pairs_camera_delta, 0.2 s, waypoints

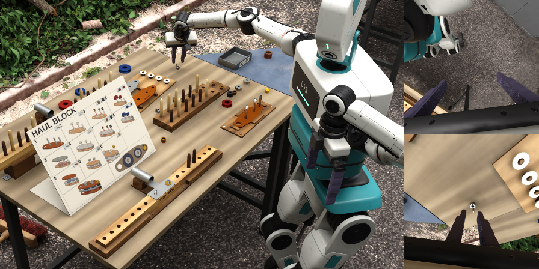R -106 -332 2502, -12 48 87, -98 8 -18, 29. L 311 124 1493, -5 79 61, 21 61 -77, 128. Base. Camera 1319, 5 -79 -61

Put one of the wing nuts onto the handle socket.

R: position x=-1 y=+14 z=+11 grip=+3 | L: position x=+0 y=+0 z=+0 | base forward=+0 left=+0 turn_left=+0.0
